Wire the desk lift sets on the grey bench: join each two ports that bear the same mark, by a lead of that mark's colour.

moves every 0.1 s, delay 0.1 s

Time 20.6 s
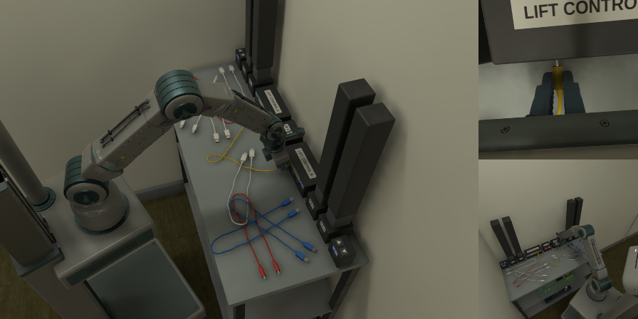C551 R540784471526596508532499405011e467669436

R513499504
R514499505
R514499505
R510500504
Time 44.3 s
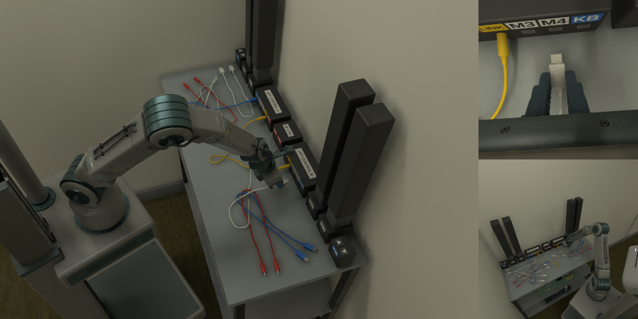C551 R537782452541590513531500405017e464664411

hold
hold
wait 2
R500501500
hold
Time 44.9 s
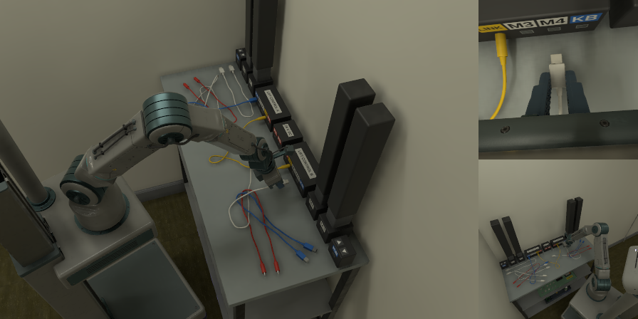C551 R537782452541590512530499405017e463663412

hold
hold
R510501503
R519502506
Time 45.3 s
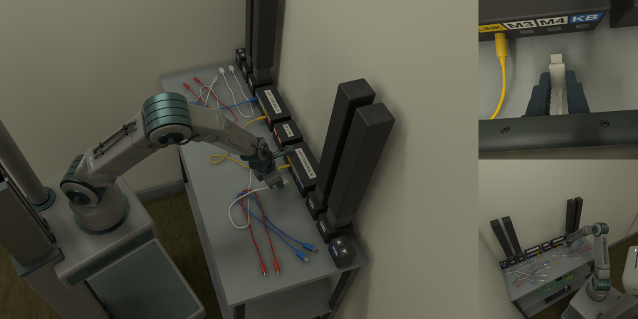C551 R537782452541590512530499405017e463664412

R518504506e513514493
R511504504e509510496
R506503502
R505503502
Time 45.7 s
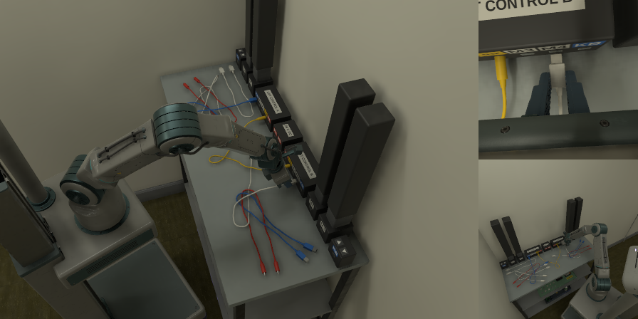C551 R544784454541590512530499405017e468669410

R505502502
R505500502
hold
R503500501
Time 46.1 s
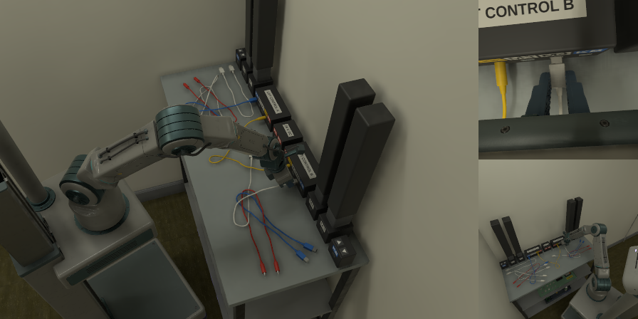C551 R545784454541591512530499405017e470670410

hold
hold
R505500501
R508500502
R511500503
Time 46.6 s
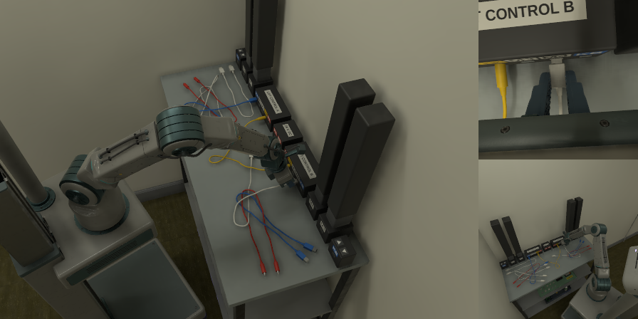C551 R546784455540591512530499405017e470671410

R514500504
R513500504
hold
R506501502
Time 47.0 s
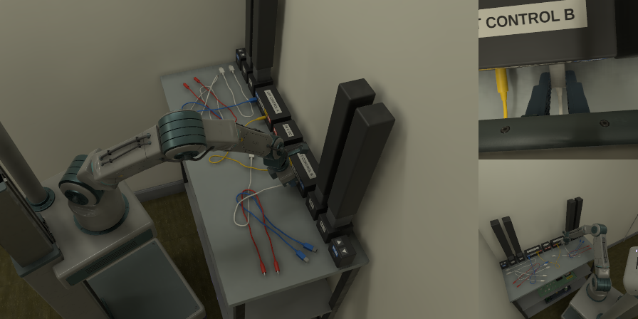C551 R547784455539591512530499405017e472673409

R502501500
R500500500
R499500500
hold
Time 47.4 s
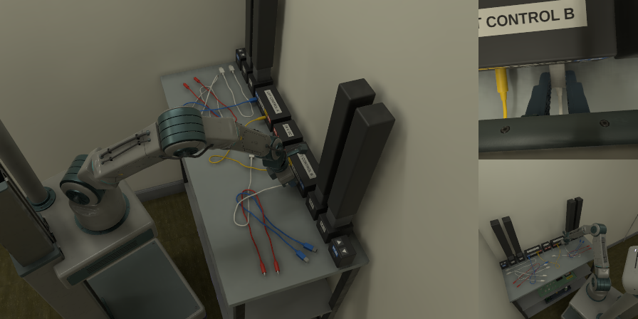C551 R547784455541591512530499405017e471671410

hold
R499500500500500500510
R499500500500500500508
hold
